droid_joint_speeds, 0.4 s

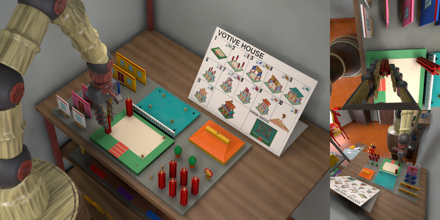R joints -14 15 40 103 1 23 -73, 483 113 95, 0 1 -100, 100 -7 0, 21. Torso joints 253. Base. Camera -306 -777 1461, 52 41 -75, 62 -78 0

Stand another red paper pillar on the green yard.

[0.00, 0.00, 0.00, 0.00, -0.01, 0.00, 0.01, 0.75, 0.000, 0.000, 0.000, 0.000]
